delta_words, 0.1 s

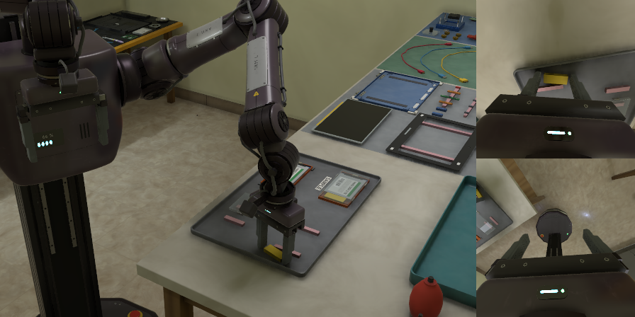R -281 476 878, 0 100 0, -86 0 -52, 110. L 82 763 965, 0 100 0, -68 0 73, 59. Base. Camera 785, 0 49 87, 100 -1 0

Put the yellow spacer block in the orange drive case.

R right 0 tipaway 0 L right 0 close 17 B500500500
